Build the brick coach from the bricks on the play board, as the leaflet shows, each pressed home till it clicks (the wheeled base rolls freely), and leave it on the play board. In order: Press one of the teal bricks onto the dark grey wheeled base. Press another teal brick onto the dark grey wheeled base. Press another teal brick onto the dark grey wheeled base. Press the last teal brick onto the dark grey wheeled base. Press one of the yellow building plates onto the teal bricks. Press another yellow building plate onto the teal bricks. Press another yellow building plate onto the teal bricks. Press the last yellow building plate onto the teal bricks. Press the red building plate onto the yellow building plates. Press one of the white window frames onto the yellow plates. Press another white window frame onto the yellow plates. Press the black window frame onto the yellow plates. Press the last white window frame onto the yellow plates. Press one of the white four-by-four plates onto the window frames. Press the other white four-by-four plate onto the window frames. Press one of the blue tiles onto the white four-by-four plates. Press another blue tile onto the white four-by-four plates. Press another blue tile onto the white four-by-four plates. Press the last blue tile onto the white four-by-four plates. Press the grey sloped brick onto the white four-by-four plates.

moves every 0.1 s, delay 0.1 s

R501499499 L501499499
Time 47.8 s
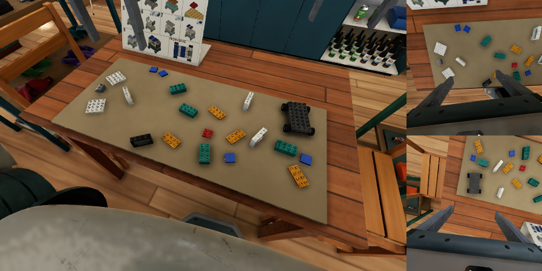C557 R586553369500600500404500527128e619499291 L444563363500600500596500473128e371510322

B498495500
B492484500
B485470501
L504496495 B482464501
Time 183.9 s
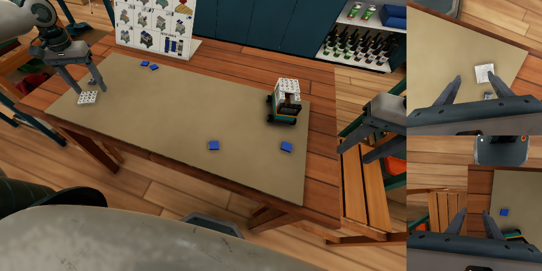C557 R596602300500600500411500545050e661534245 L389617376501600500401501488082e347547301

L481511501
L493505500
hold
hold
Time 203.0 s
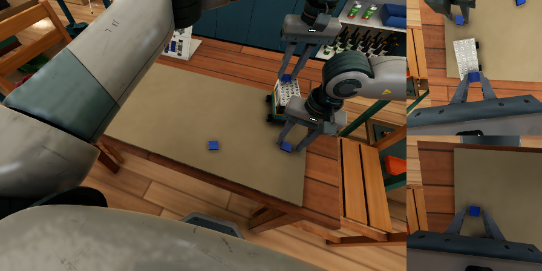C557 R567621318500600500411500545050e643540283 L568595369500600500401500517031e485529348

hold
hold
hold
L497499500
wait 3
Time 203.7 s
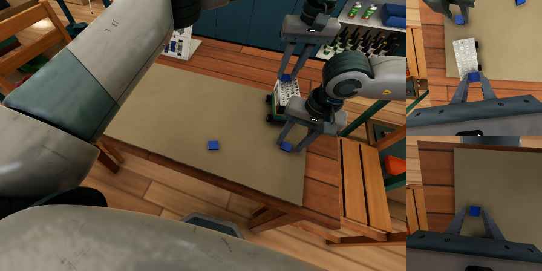C557 R567621318500600500411500545050e643540283 L568596370500600500401500517031e485529348

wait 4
L499501498
L499503498
L499505498500501500500
L498505499
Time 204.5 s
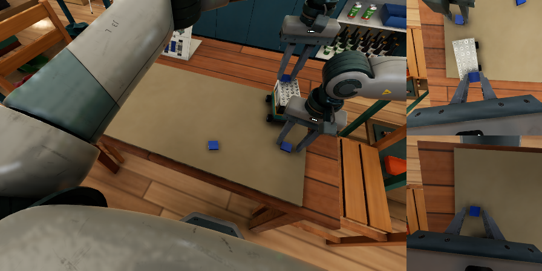C557 R567621318500600500411500545050e643540283 L568597369500600500401500517031e485530348

hold
L498501499500500500510
L499499499500500500509
hold
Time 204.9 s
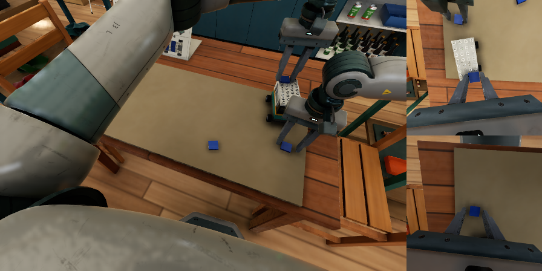C557 R567621318500600500411500545050e643540283 L568598369500600500402500517040e485530348

hold
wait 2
L499497499
L499493499
L499488499
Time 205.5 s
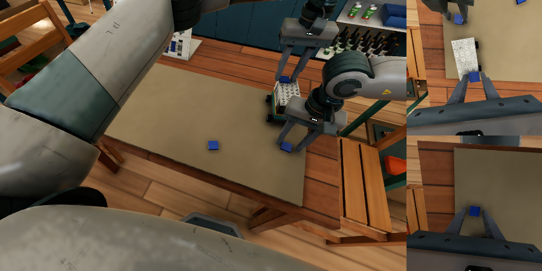C557 R567621318500600500411500545050e643540283 L568597369500600500402500518040e485530348

L498489499
hold
hold
L499498500
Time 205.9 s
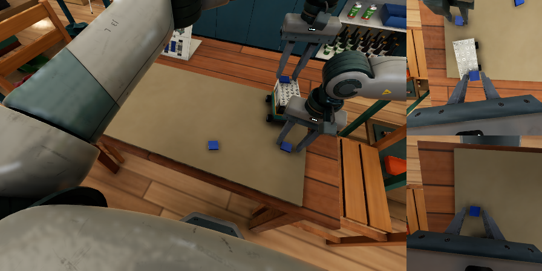C557 R567621318500600500411500545050e643540283 L568595369500600500402500518040e485529348

L499499500500500500473
hold
L499500499
hold
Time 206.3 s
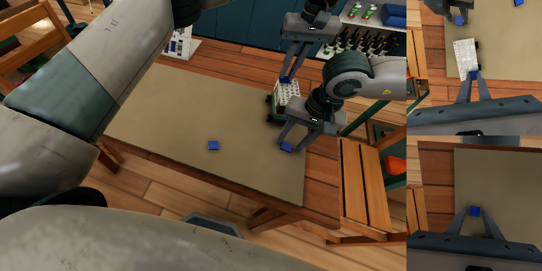C557 R567621318500600500411500545050e643540283 L568594369500600500402500518013e485529348

L499501499
L498503499
L498507499
L498510499
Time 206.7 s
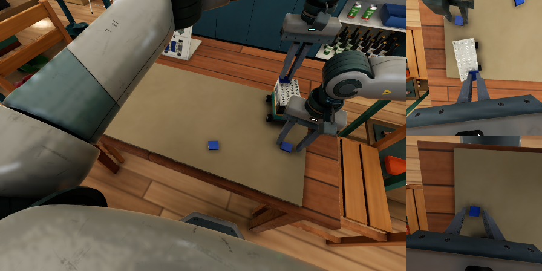C557 R567621318500600500411500545050e643540283 L568596369500600500402500518013e485530348

L499512499
L499511499
L499513499
L499500500
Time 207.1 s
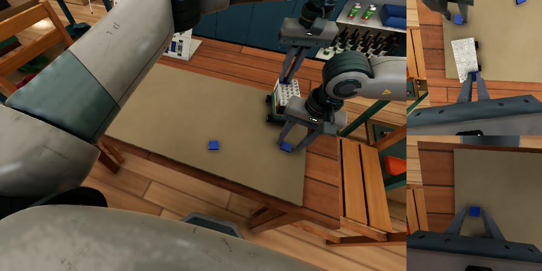C557 R567621319500600500411500545050e643540283 L568597369500600500402500518013e485531348

hold
hold
hold
hold
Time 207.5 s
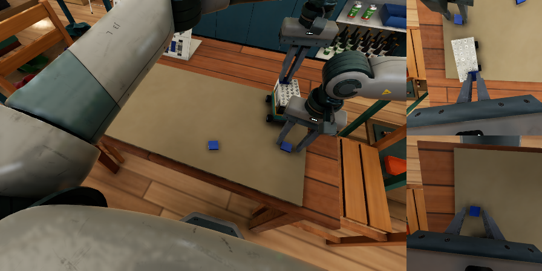C557 R567621318500600500411500545050e643540283 L568597369500600500402500518013e485531348

hold
L499499499
L499497499
L499494499
hold
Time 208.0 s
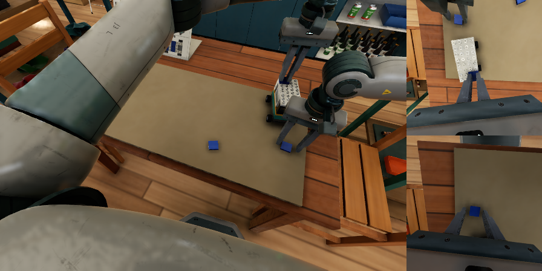C557 R567621318500600500411500545050e643540283 L568597369500600500402500518013e485530348

L499495499
hold
hold
hold
R498503500 L497495500500499499519
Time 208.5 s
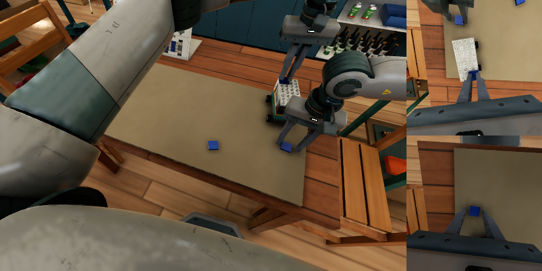C557 R567621318500600500411500545050e643540283 L568596369500600500402500518013e485530348

R498507500 L492491502500498499537
R498508500 L478485509500493499500
L461482516500488500500
L442484524500482500500e449491516
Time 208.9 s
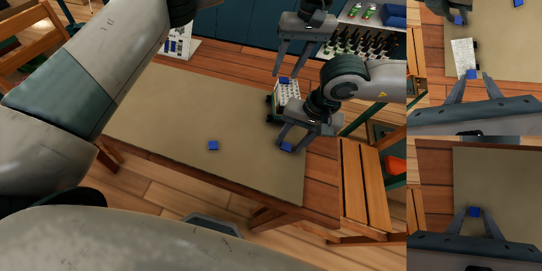C557 R567624319500600500411500545050e642542284 L563593372501600500401500512050e479528350

R498500499500500499460 L429489530500478500500e438492517
R499500499500500499460 L421494533500475500500e431493515
R499500499500500500469 L418497535500474500500
L417499535499474500500
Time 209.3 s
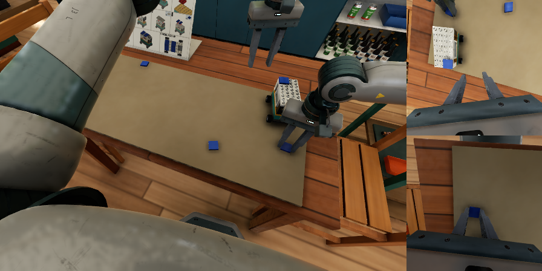C557 R567624319500600500411500545031e642542284 L540590382501600501401501486050e458525355

L417499535499474500500e433502505
L417500535499473501500e436502501
R499498499 L418499535500473501500e442502499
R499492499 L418500535500473501500e444503496
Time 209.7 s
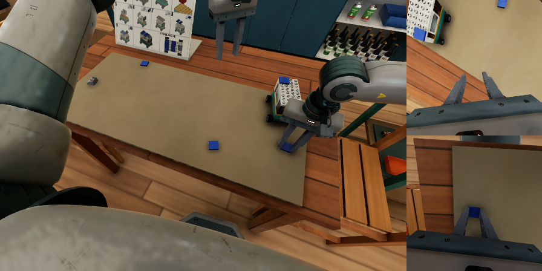C557 R567624318500600500411500545031e643542283 L514590394501600500410501457050e436526356

R499483499 L418503535500474500500e447506495
R500467500 L418510535500474500500e449509493
R500452501 L417518535500474500500e454514494
R501440508500498500500 L418528535500474501500e458519493
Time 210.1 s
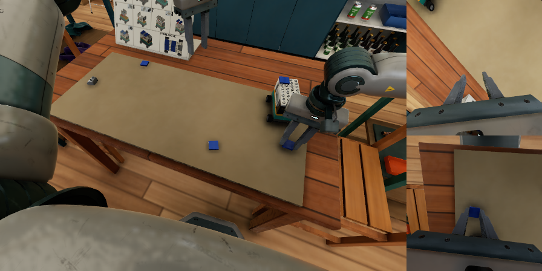C557 R567615319500600500411500545031e643537282 L488593406501600500426501433050e419528354

R503435517500496499500 L418535535500474501500e462522493
R506435535500491499500 L418539535500473501500e467524493
R509440551500488500500 L418540535500473500500e472524494
R511454565500485500500 L418541535500473500500e477525494
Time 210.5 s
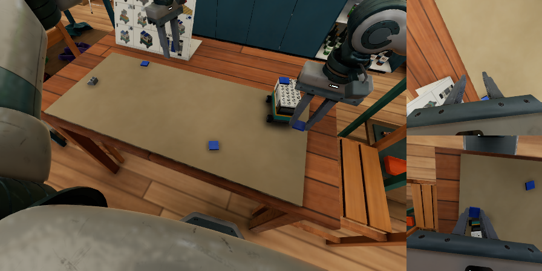C557 R569595328500600500408500538031e641526283 L462605417501600500449500414050e406535352

R513472570500484500500 L420540534501474500500e483525497
R513495567501485500500 L427538531501477501500e491523498
R512513558501487499500 L438533526501480501500
R509521540502491499500 L457525518501486501500
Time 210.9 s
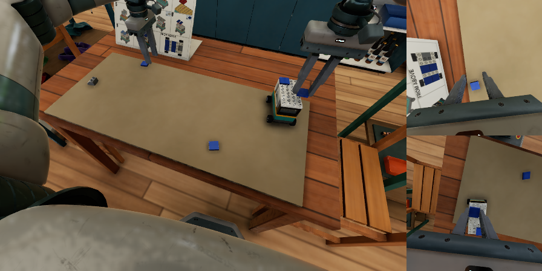C557 R572589347499600499403500524031e636524288 L440616427501600499471500404050e402541350

R506520523502494499500 L475516510
R503513510 L489507503
L496502500
hold
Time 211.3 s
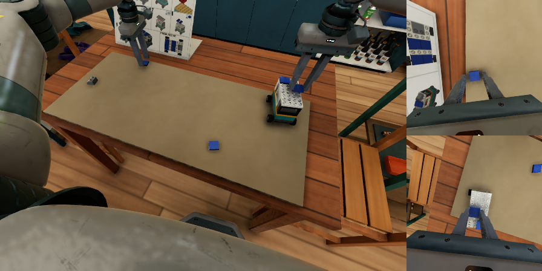C557 R574595355500600500402500517031e632529293 L431622430501600500480500402050e401545350

R501501499500500500500
R500500499
hold
R500499499
hold
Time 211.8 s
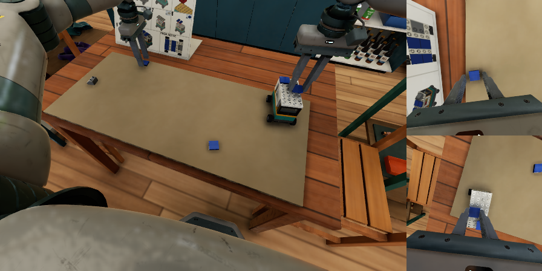C557 R574595356500600500402500517031e632529293 L431622431500600500480500402050e401545350

L502498498500499500500
L503498498
hold
hold
hold
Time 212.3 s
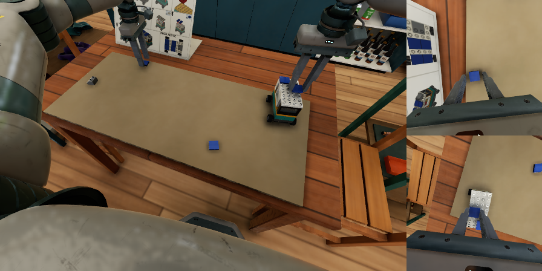C557 R574595356500600500402500517031e632529293 L432622431500600500481500402050e402545350

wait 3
R501501499
R502503499
R502505498
R501505498
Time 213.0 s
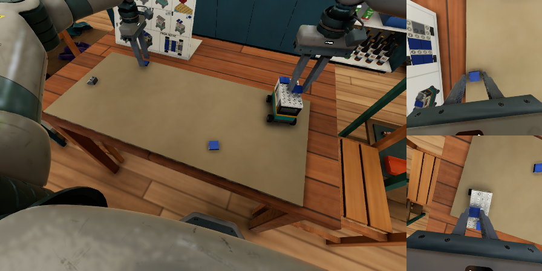C557 R574596356500600500402500517031e632529293 L432622431500600500481500402050e402545350

hold
R500501499500500501510
R501500499500500501509
hold
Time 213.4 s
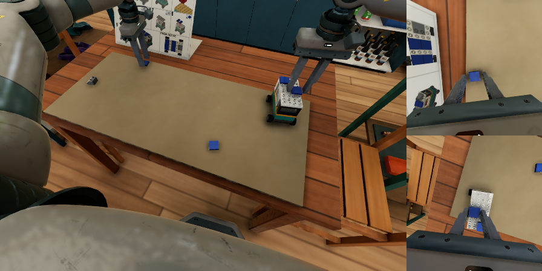C557 R574597356500600500402500517041e633530293 L432622431500600500481500402050e402545350

R501499499500500500500
hold
hold
R500498499
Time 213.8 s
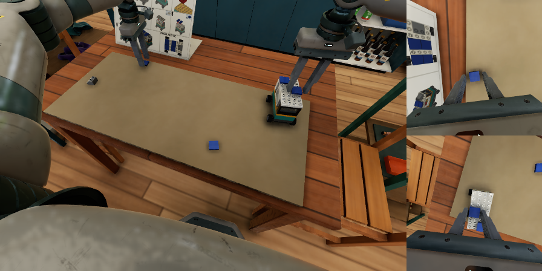C557 R574597356500600500402500517040e633530293 L432622431500600500481500402050e402545350

R500493499
R500489499
R500489499
hold
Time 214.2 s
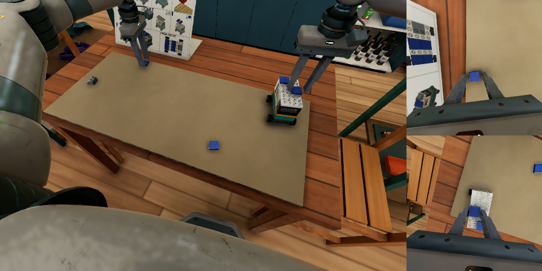C557 R574595356500600500402500517040e632529293 L432622431500600500481500402050e402545350

hold
hold
R501499498500500500473
hold
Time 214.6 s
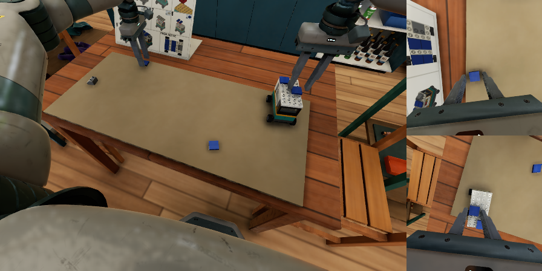C557 R574594356500600500402500517032e632529293 L432622431500600500481500402050e402545350

R501500498
R500500499
R500501499
R500503499
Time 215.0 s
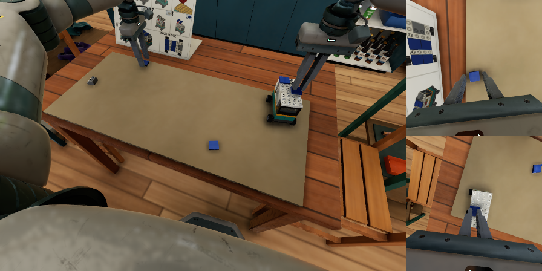C557 R574594355500600500402500517013e632529293 L432622431500600500481500402050e402545351

R500505499
R500509499
R501511499
R501512499
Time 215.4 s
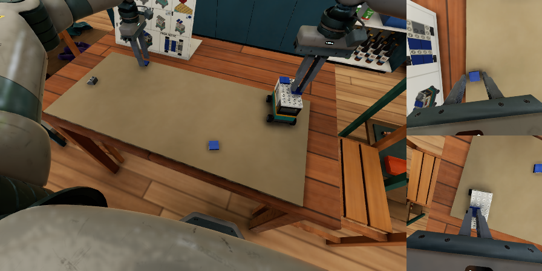C557 R574596356500600500402500517013e632530293 L432622431500600500481500402050e402545351

R501513499
hold
hold
R501502498e499499501
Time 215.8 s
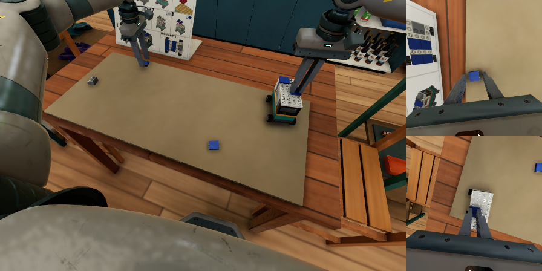C557 R574597356500600501402500517013e633531294 L432622431500600500481500402050e402545351

R501494498
R501493498
hold
R500494498
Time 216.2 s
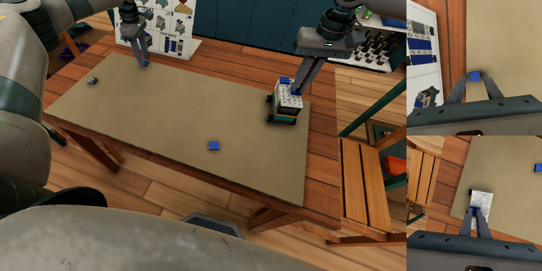C557 R574596356500600500402500517013e632529293 L432622431500600500481500402050e402545350

hold
hold
hold
R499494497500500500519 L500502498
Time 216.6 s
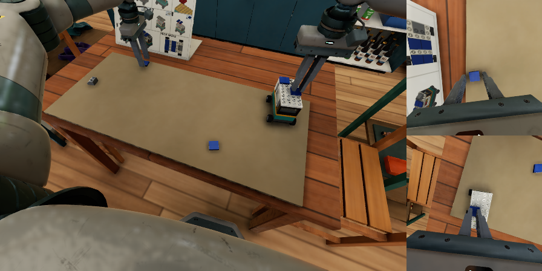C557 R574596356500600500402500517013e632529293 L432622431500600500481500402050e402545351

R497488492500500500537 L499505497
R488483479 L499506497
R478484464
R466493447e503490494
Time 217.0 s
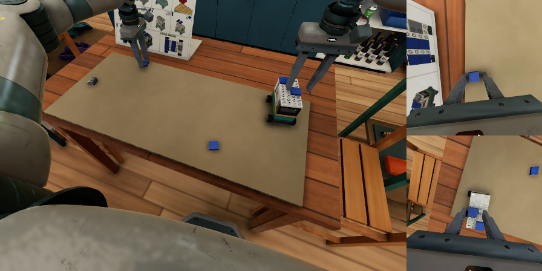C557 R571592351500600500402500517050e633527292 L431624430500600500481500402050e401546350

R459505435
R454516428
R453523424 L500499499500500500460
R453524425e489503512 L501499499500500500460
